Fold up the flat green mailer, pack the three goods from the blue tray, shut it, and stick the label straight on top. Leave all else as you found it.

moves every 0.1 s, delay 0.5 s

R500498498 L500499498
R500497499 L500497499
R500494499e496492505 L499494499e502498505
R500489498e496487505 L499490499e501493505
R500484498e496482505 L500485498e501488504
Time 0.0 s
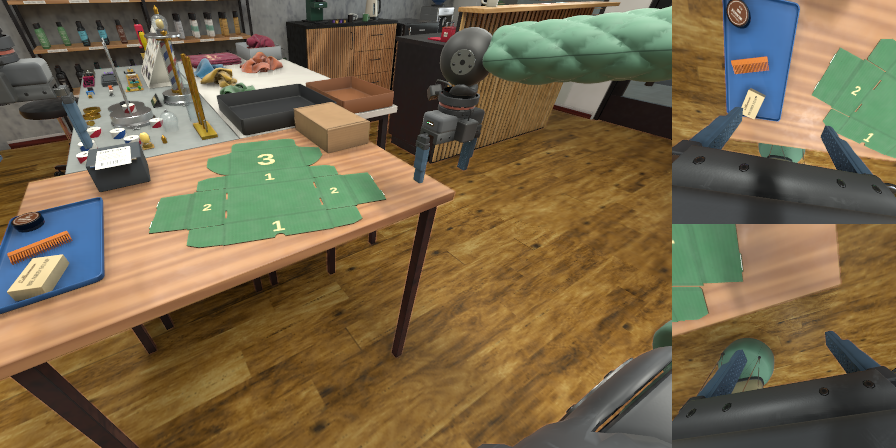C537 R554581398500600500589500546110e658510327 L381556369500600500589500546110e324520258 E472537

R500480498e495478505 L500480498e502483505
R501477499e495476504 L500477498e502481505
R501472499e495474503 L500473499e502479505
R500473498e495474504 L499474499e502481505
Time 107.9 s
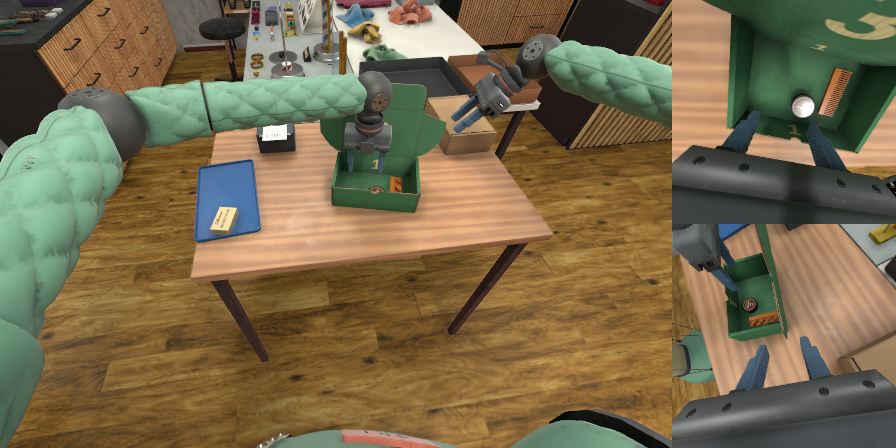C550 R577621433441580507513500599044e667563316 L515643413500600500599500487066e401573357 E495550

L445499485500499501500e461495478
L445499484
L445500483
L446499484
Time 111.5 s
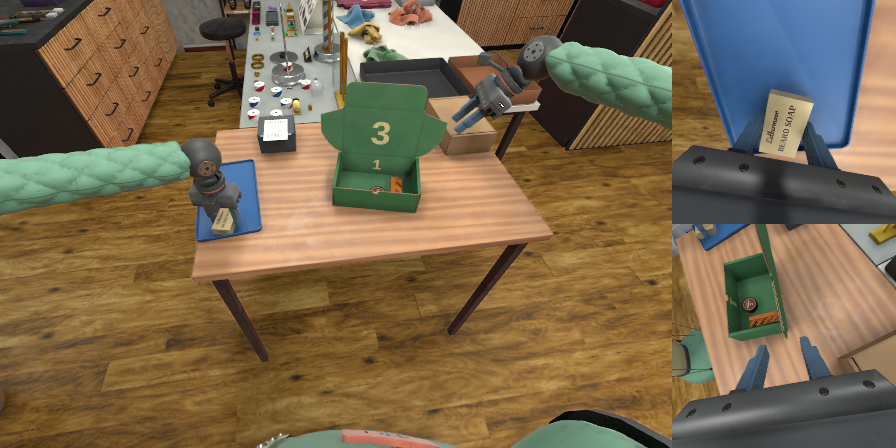C550 R578621434441580507513500599044e668564316 L424666388500600500600500491051e331576309 E495550

L500474499
L499467499
L499468499
L500480499
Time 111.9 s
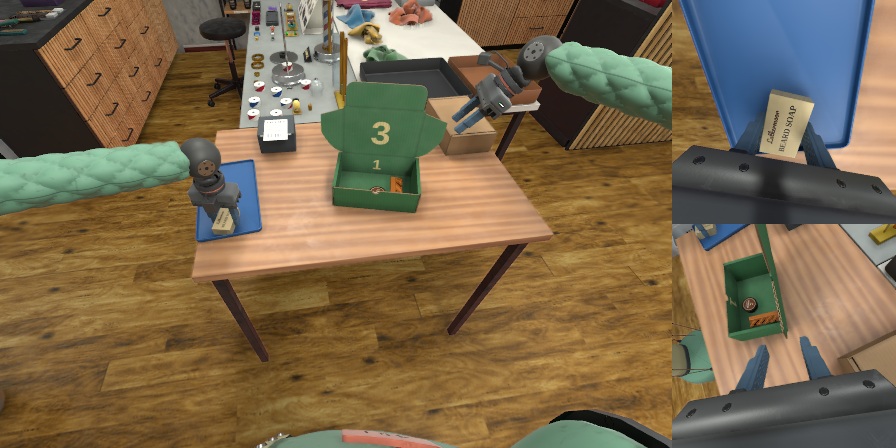C550 R578621434441580507513500599044e668564316 L424666388500600500600500491049e331576309 E495550

hold
L499499499
hold
hold
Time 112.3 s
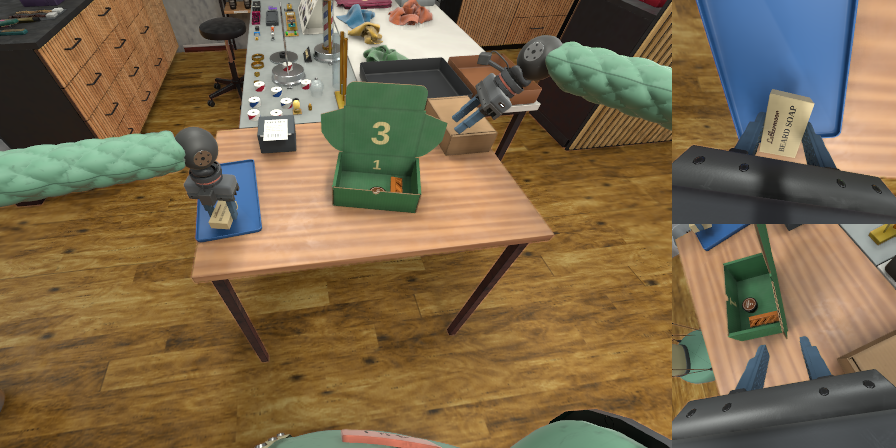C550 R578621434441580507513500599044e668564316 L424656388500600500600500491049e329572308 E495550

hold
L500485499e502492505
L504472501
L520471506
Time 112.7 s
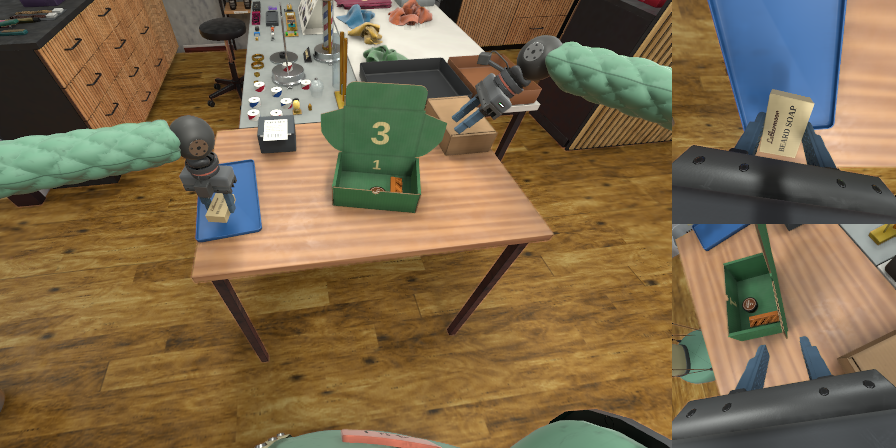C550 R578621434441580507513500599044e668564317 L424653388500600500600500491049e329571308 E495550

L538480511500501500500
L550489515
L554496516e540505543
L555499515e544505543
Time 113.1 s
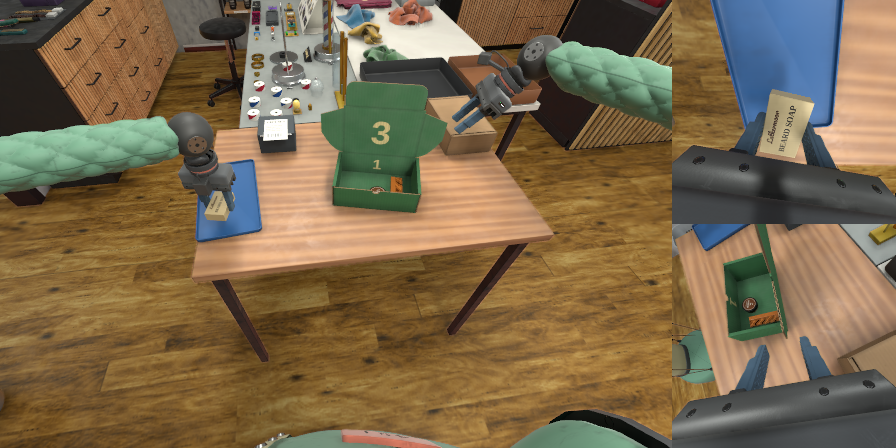C550 R578621434441580507513500599044e668564316 L425649388500600500600500491049e329569308 E495550

L553498515e542506538
L553497515501501499500e545507537
L553498515e546506535
L552498516500501500500
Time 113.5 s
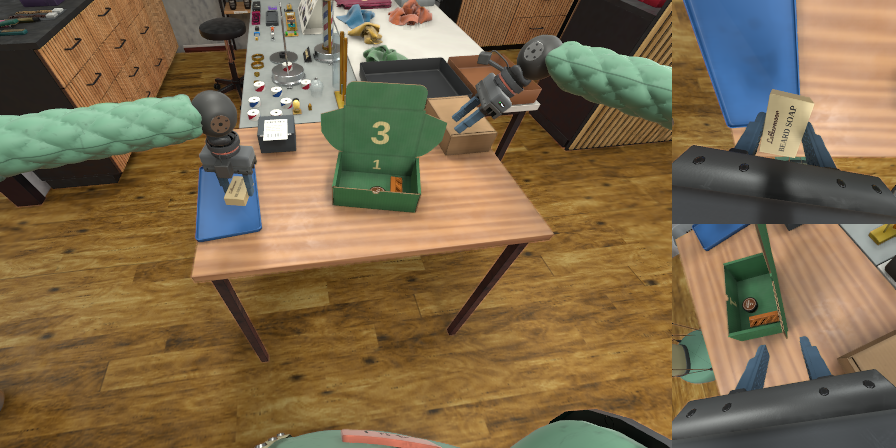C550 R578621434441580507513500599044e668564317 L444642394500600500600500491049e341568323 E495550

L554498518500501500500
L551499520
L551499522e555506528
L549498524501501499500e556504526
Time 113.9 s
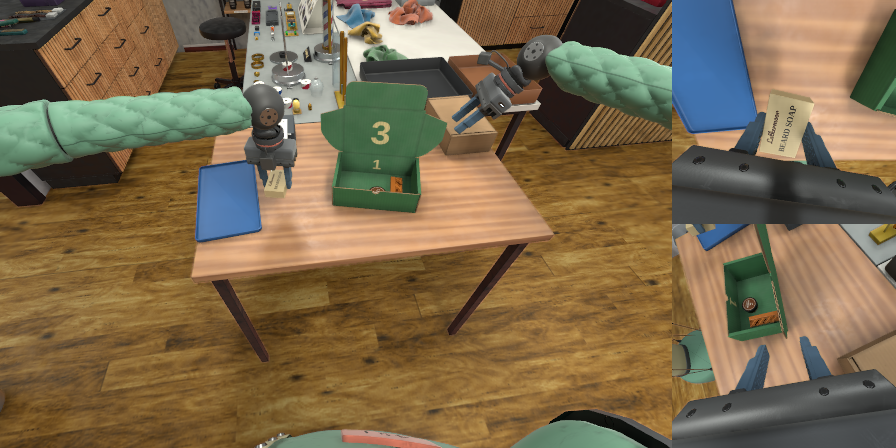C550 R578621434441580507513500599044e668564316 L466642401500600500599500490049e358569337 E495550

L548497525e556504523
L549498526501501500500e559504521
L546502525
L534518520
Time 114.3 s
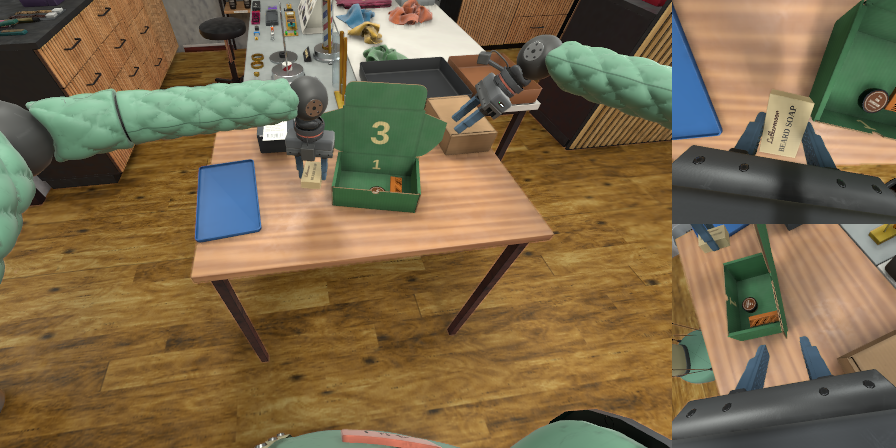C550 R578621434441580507513500599044e668564316 L489643409500600499599500489049e378571349 E495550

L518536512
L505546506e523528500
L500545502e519526499
L498533500e514521498
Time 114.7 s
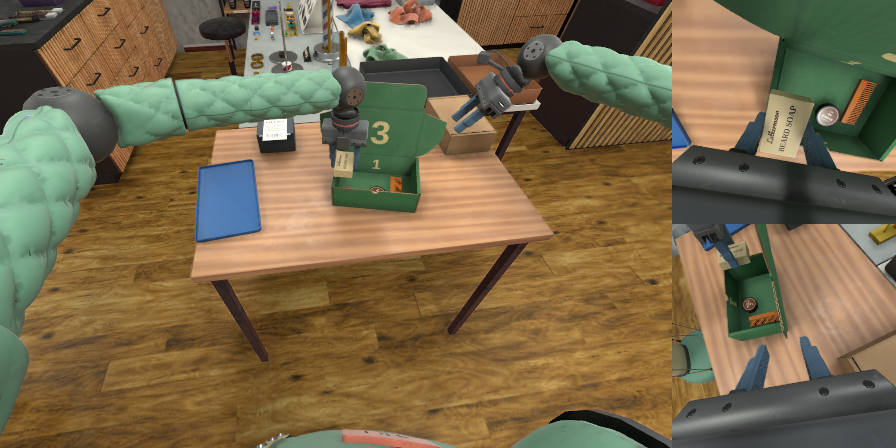C550 R577621433441580507513500599044e667563316 L507643419500600500599500488049e394571356 E495550

L499520499500501500513
L499508499
hold
hold
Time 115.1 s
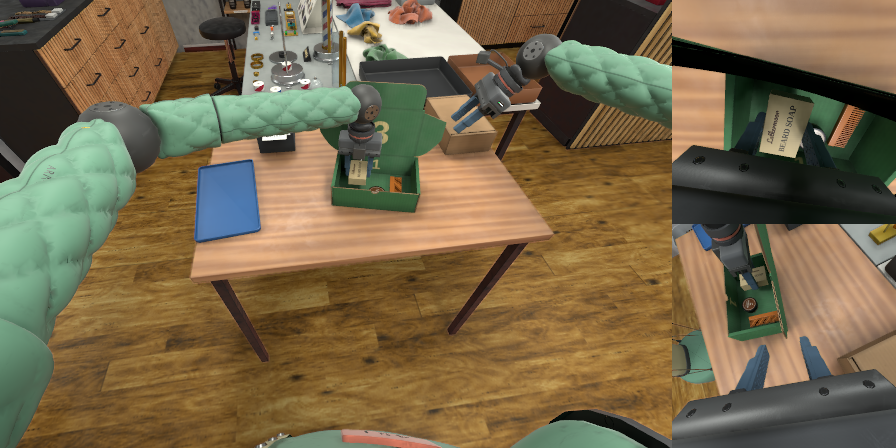C550 R577621433441580507513500599044e667563316 L514660424500600500599500488049e408580358 E495550

hold
hold
hold
L500485499
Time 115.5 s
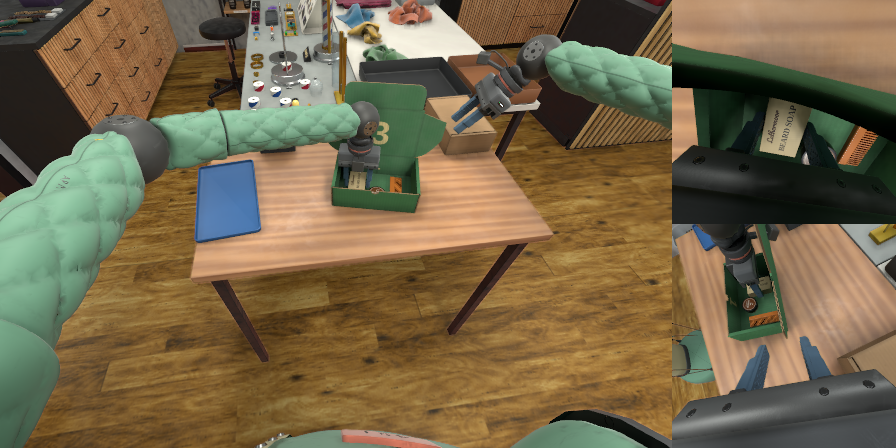C550 R577621433441580507513500599044e667563316 L514666425500600500599500487062e410584357 E495550

L500471498
L499455497e500481504
L496449495500501499497e495478503
L486449496502510494500e478481498
L474458496504520489495
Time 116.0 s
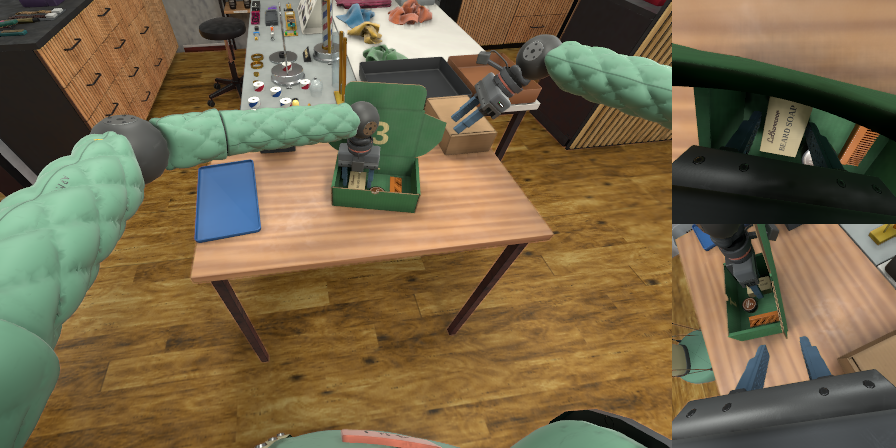C550 R577621433441580507513500599044e667563316 L514665424500600500599500487062e409583357 E495550

L464468498505528486500
L460473499506532484496
L460476499506534483500
L461476499506534483496e459513478
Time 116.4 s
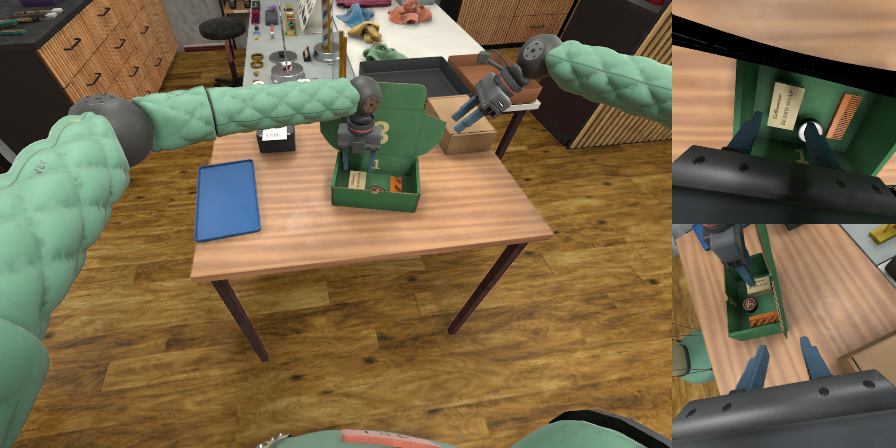C550 R577621433441580507513500599044e667563316 L512645423503600501598497481059e402573358 E495550

L464476503507534484500e468511481
L468476509509534484500
L474477519511534486500
L480479529514533487500
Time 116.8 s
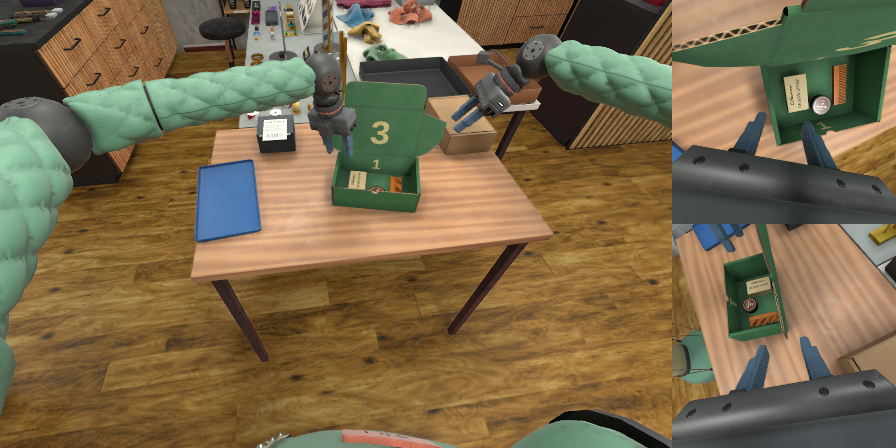C550 R577620433441580507513500599044e667563316 L499635423523597504582483446050e384573352 E495550

L487480539516533488500
L493484542517530489500e530508515
L501494532514522492500e530506515
L507504518509514495500
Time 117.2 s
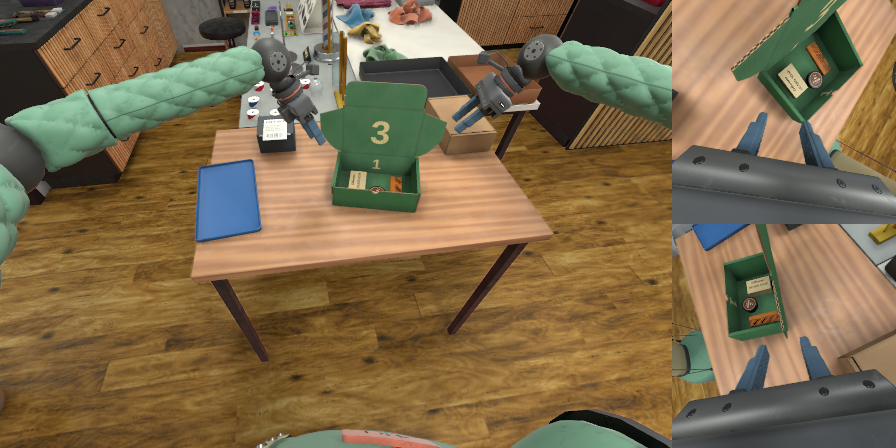C550 R578620434441580507513500599044e668564316 L485625426545589497541476412046e368577342 E495550

L506506505504506498500
hold
L498498499
hold
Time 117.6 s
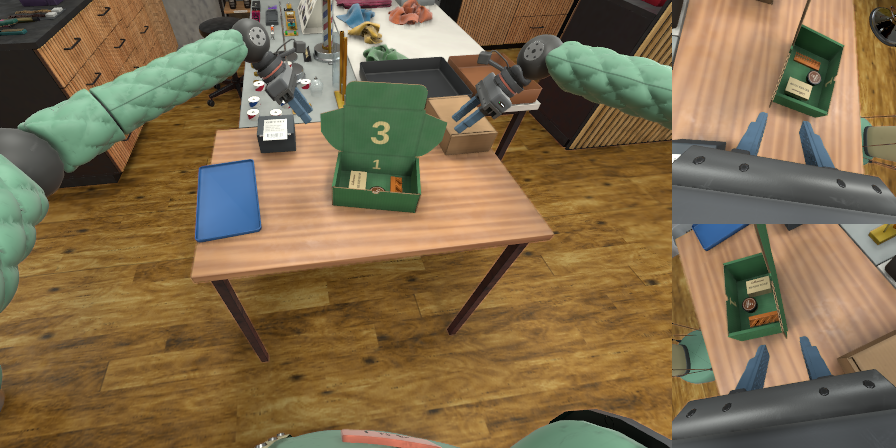C550 R578621434441580507513500599044e668564316 L481618443557582493495494400046e372581344 E495550

R498500499500500500494 L501501499500500500493
R492509501 L507510500
R486518502499500500480 L514519500499500500478
R482523502e485510518 L518524498
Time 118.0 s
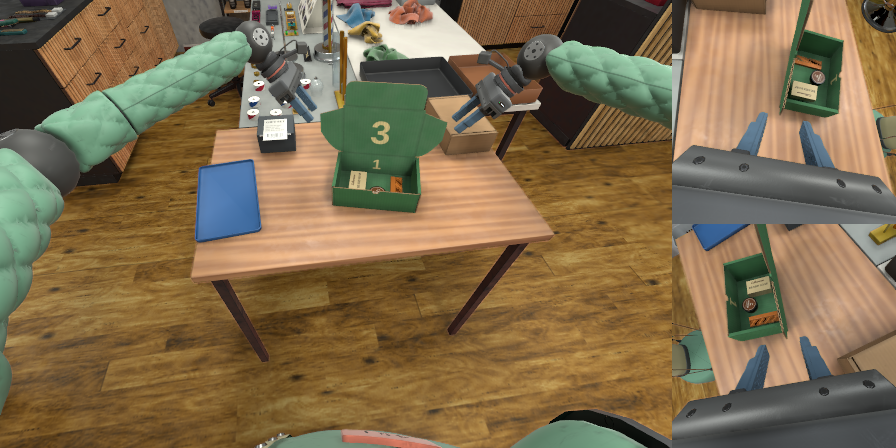C550 R577621433441580507513500599044e668563316 L483620445559580492487500401046e376583345 E495550

R481523501 L518524497
R485517500 L513518497
R491509499 L508509497
R495503499 L503503497
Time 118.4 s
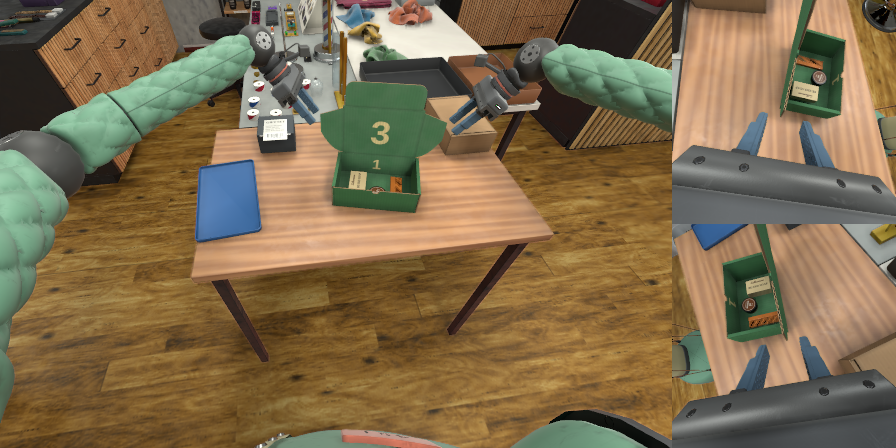C550 R575624434441580507512501599024e666565318 L486624446559580492487499401046e379585347 E495550

L500500497
hold
R499498499500501500476 L499499499500500500476
hold
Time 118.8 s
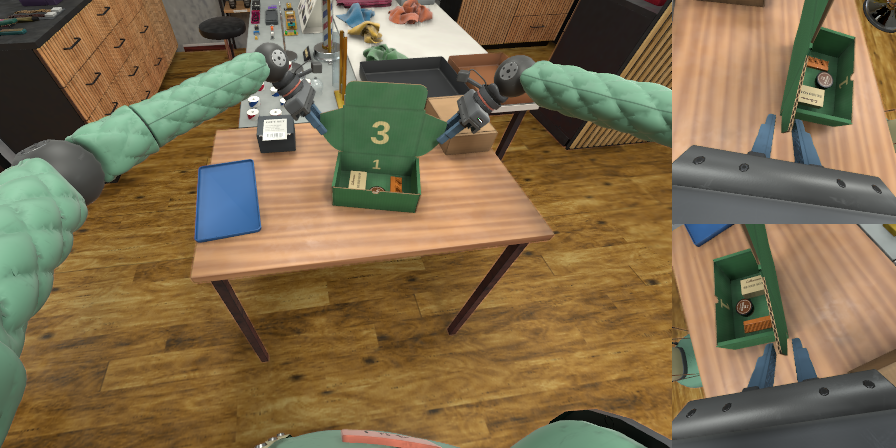C550 R569632434441580506512501599024e664567320 L492632445559580491487499401024e383589347 E495550

R499498499500500500500
R499498499
hold
hold
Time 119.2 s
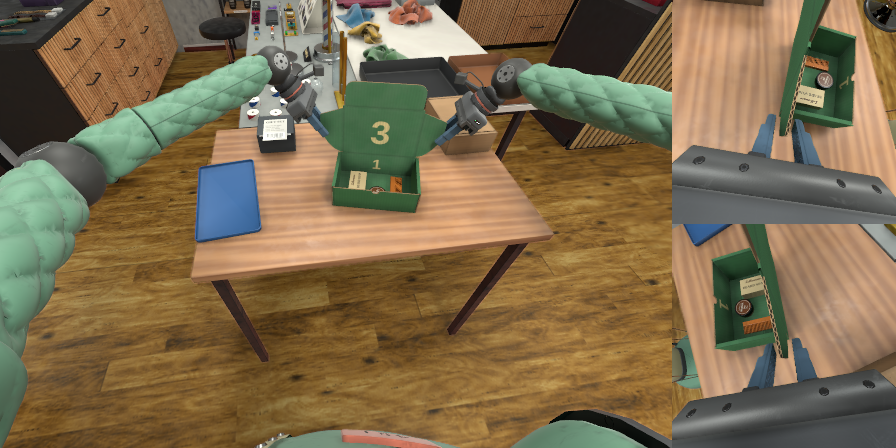C550 R568633435441580507513501599024e663568321 L492633445559580491487499401024e383590347 E495550

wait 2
R499499499 L500499499
hold
R498499498
R497499497500504500500 L500499497500496500500
R497499496500509500500 L500499495500491500500e499501500
R496499494500514500500 L501499493500486500500e493501496
R495499492500517500500 L501499491500483500500e491502495
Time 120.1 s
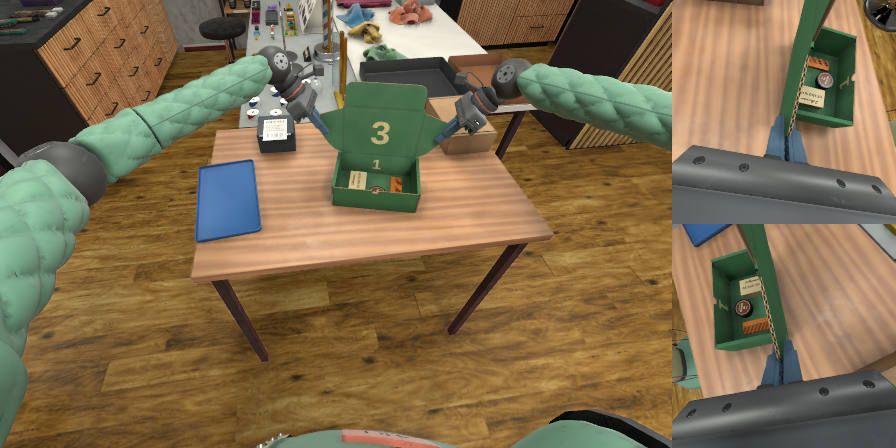C550 R569633435441580507513501599002e663568321 L492633445559580491487499401002e384590347 E495550

R494499491500519500500 L502499491500481500500e489501494
R494499491500519500500 L502499491500481500500
R494499492500519500500 L503499491500481500500
R493499492501520500500e501495499 L503500491501480500500
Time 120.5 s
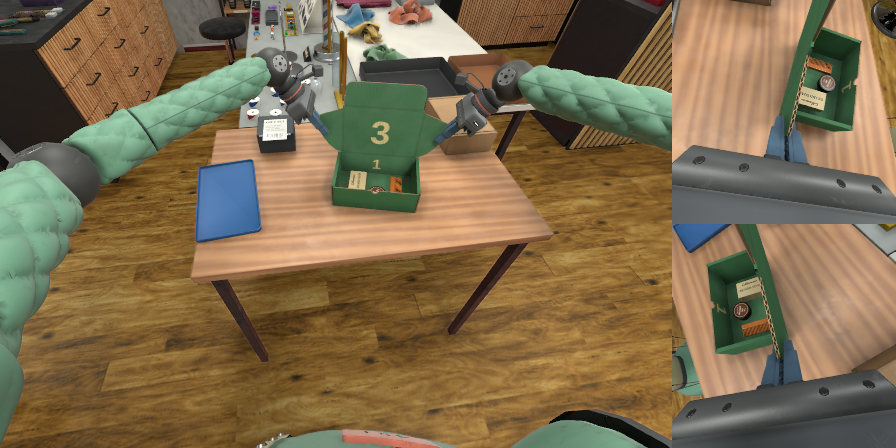C550 R568633434442580512522501598002e664568320 L492633444559580497496499400002e381589346 E495550

R493499492501519500500e500493501 L504500490501481500500
R492500492502519500500e499497502 L505500490501481500500
R491500492502519500500 L505500491502481500500
R491500492502519500500 L505500491502481499500
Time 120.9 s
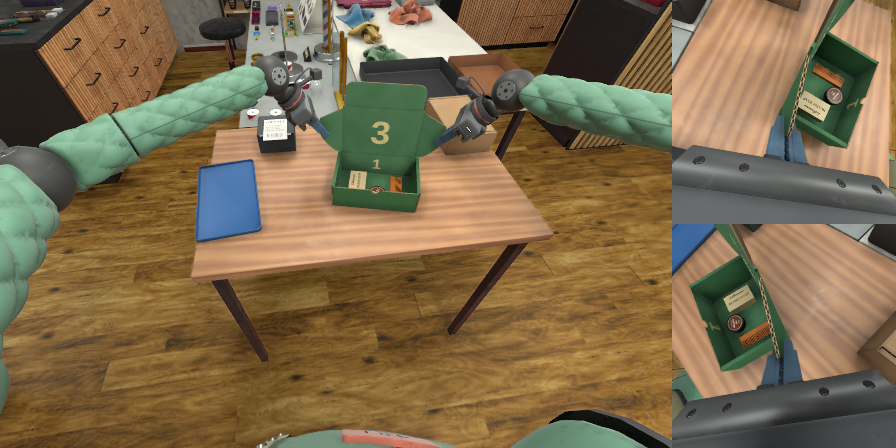C550 R567633431447580527547501588002e669565315 L492633441558580513523499403002e373588343 E495550

R491500492502519500500 L505500491502481499500
R491500493502518500500 L505500491502482499500
R491500493502519501500 L506501492502482498500
R491501494503519501500 L507501493502481498500
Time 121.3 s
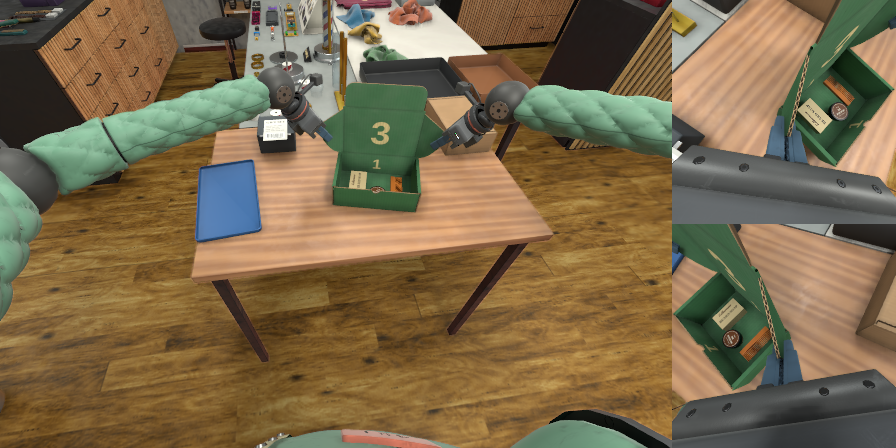C550 R565634429458580543571499571002e671562312 L494634438552580531550501413002e368587340 E495550

R491501495503519501500 L507501493503481498500
R490501494503519501500e488510516 L507501493503481498500
R490501495503518502500 L506501493503482498500
R490501495504518502500 L507502493503482497500
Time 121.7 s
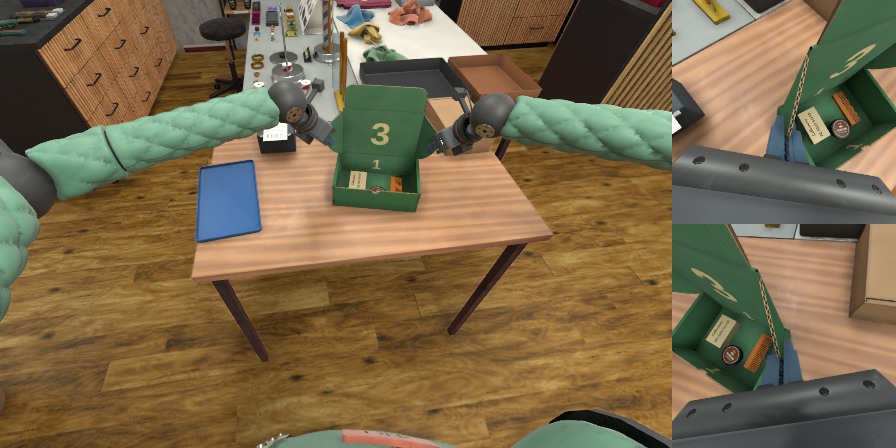C550 R562634426474578557589497545002e670565312 L496634434540577549574503433002e367590339 E495550

R491501495505518502500 L507502493504482496500e520518504
R491502495506518502500 L507503494505482496500
R491503496507517502500 L507504494507483496500
R492504495510515502500 L506505493509485496500
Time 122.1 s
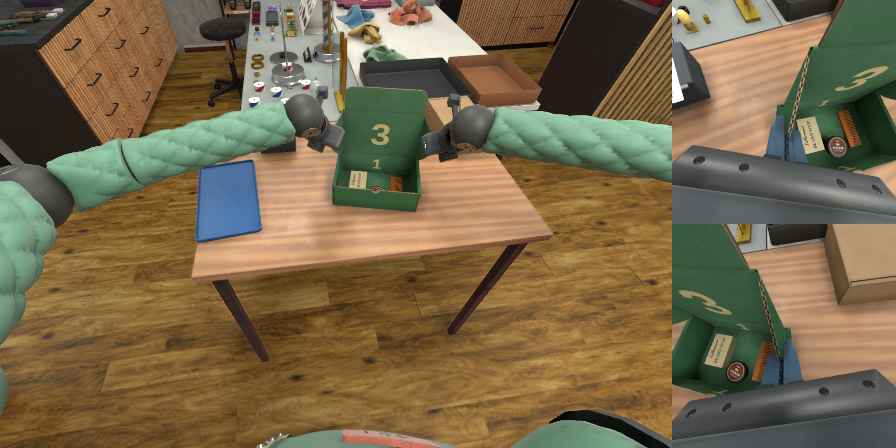C550 R559635424490574566598497518002e667569317 L498634432527574562590504457002e372596339 E495550

R493506493514510501500e488518509 L503507492513490496500
R495508491517505499500 L501509491517495496500
R497510490519501498500 L499511491519499497500e496524485
R498511491519500497500 L498511492519501498500e496522485
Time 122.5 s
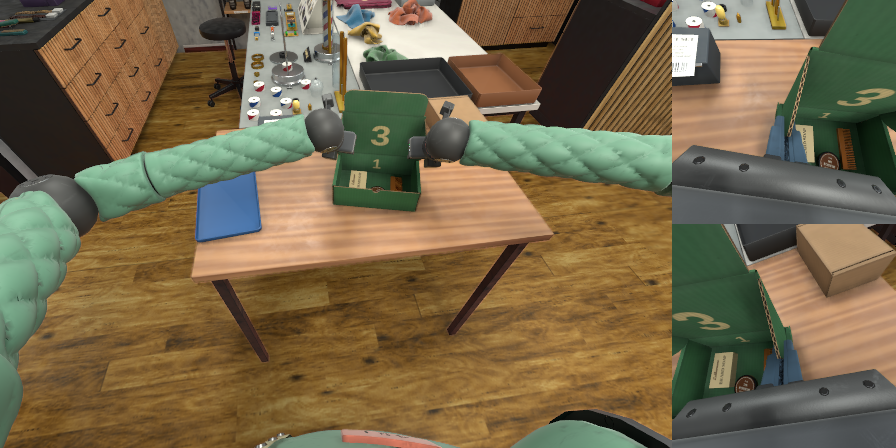C550 R556636423504569572600499495002e663574321 L501636430514569571598501479002e377601340 E495550

R499510493519499496500 L498512492519501498500e497523484
R499511494519499496500 L498512493519501498500e499525484
R499509495516498497500 L498510495516502499500e500520487
R499506496512499497500 L498507496512502500500e501515490
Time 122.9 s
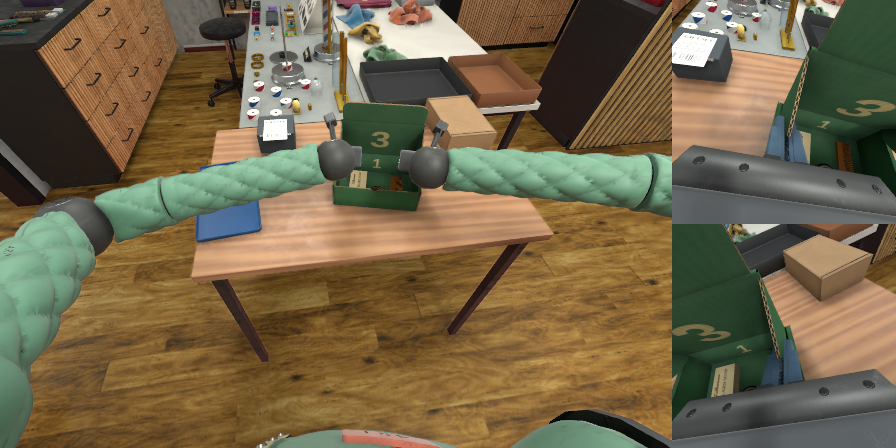C550 R554639420514553584598502482002e659581324 L502639427508552585600498492002e380611337 E495550

R499502497 L499504497506501500500e502508495
Le503503499
hold
hold
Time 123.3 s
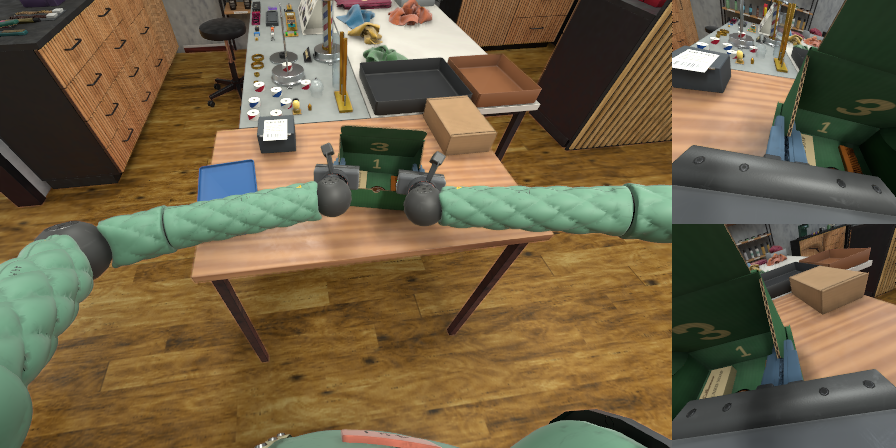C550 R554644418514528595599502485002e658589322 L502644425511528595599498489002e378620330 E495550

R499498499500500500520
hold
hold
L499499499
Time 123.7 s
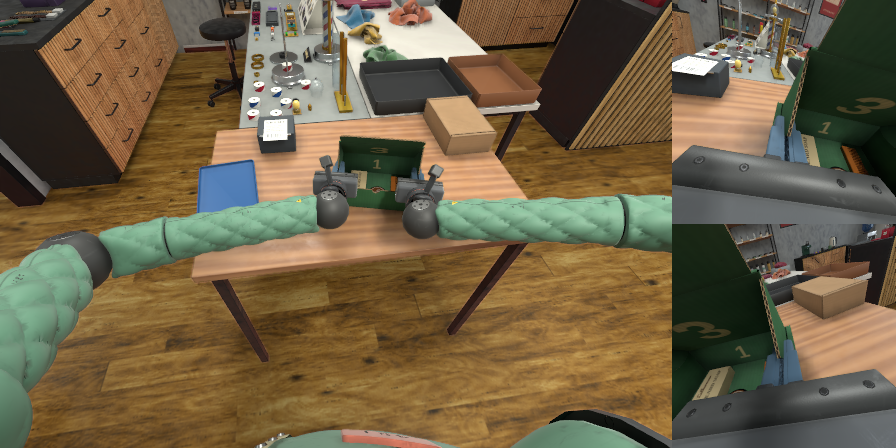C550 R554646417514520597599501485002e657593321 L502646424512520597599499488002e377624327 E495550

R499498498499500500500
R499496489493499501500
R497492477485499502500
R495487462475499502500
R493483453468498501504e510472498
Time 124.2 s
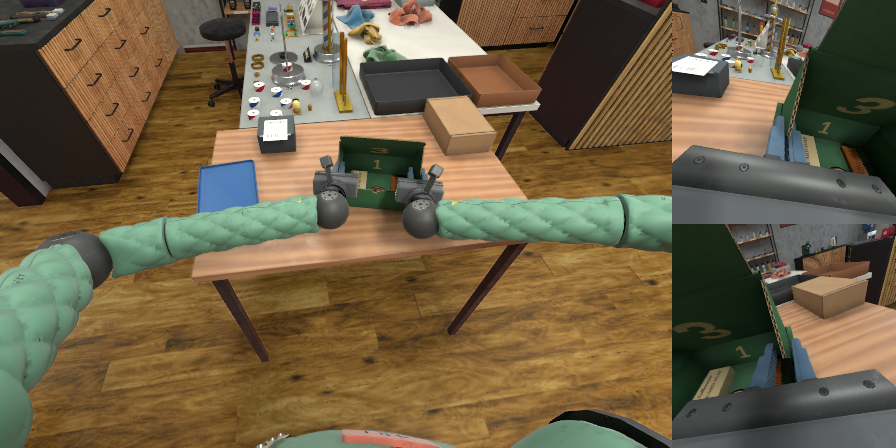C550 R554646417514520597599501485022e657593321 L502646424512520597599499488002e377624328 E495550

R489475457467494496500e507464505
R486467467469488490508
R484462478472482485500
R483459486474479482506
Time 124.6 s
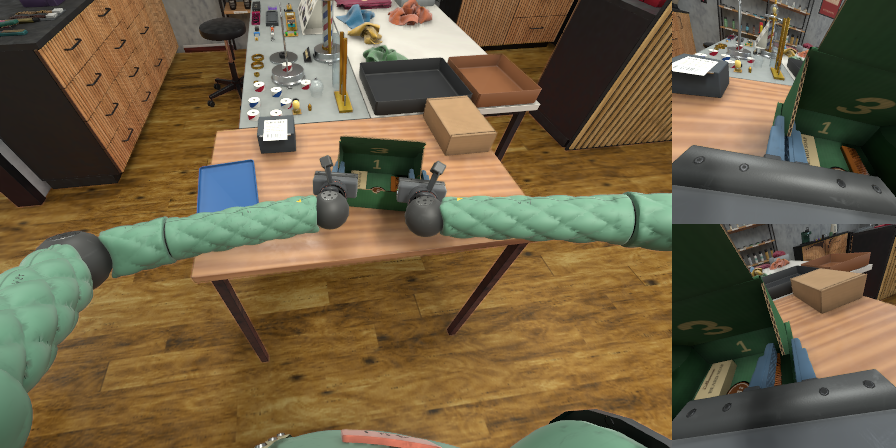C550 R554645413513530594599501486022e660590319 L502646424512520597599499488002e377624327 E495550

R483457490476477481500e481461528
R483456492477476480504
R483457496478474481500
R482460503480473484500
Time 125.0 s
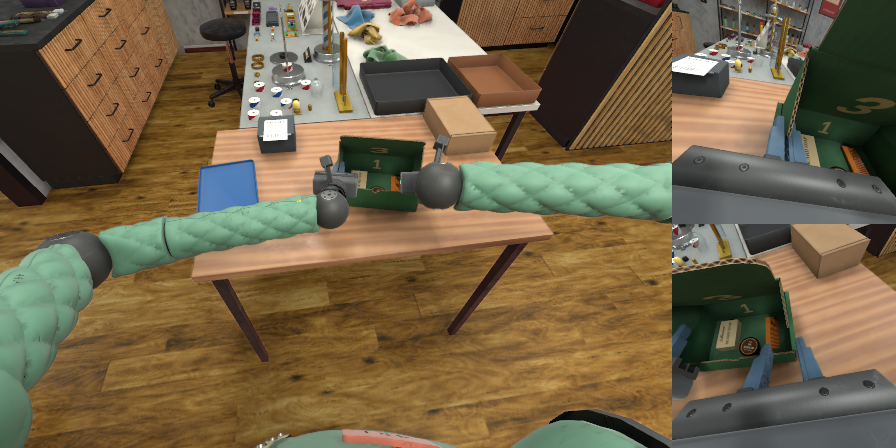C550 R549633395508571570599488500033e663573322 L502645425512520597599499488002e377624328 E495550

R479466514484470487500
R477474524487467491500
R475479532489464494500e474486522
R475485536491465497500
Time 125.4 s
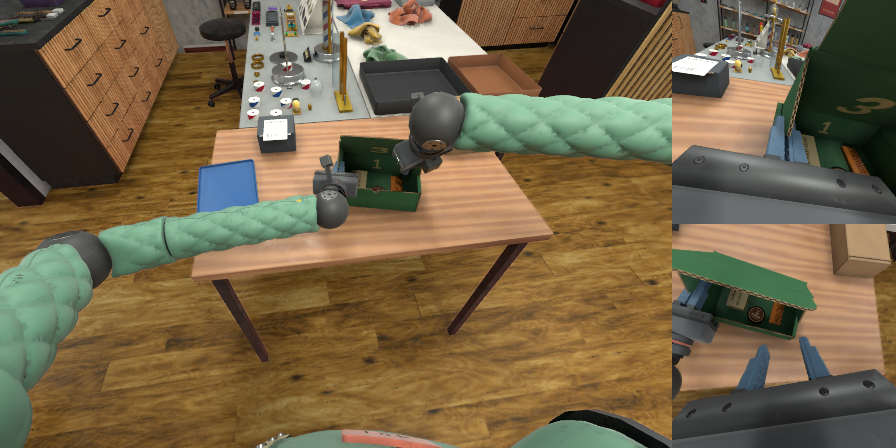C550 R543618391510587548589470535043e658560329 L502645425512520597599499488002e377624328 E495550

R477500539494471497500
R481516538498478497500
R486523531500486498500
R492520521501493499500
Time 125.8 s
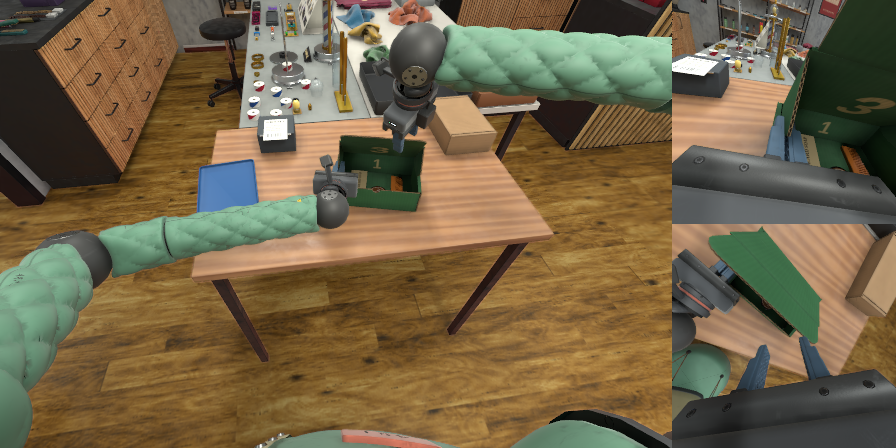C550 R535604397511595530558469576043e648550339 L502645424512520597599499488002e377624328 E495550

R496512509502497499500
Re495503504
R499498499
hold
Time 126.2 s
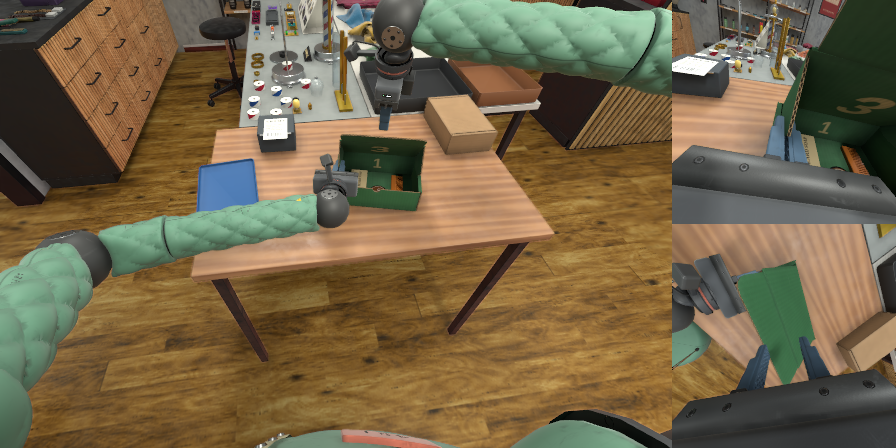C550 R525605415504597523517476596043e637549348 L502645424512520597599499488002e377623328 E495550

hold
R499504496
R499509492
R499513487
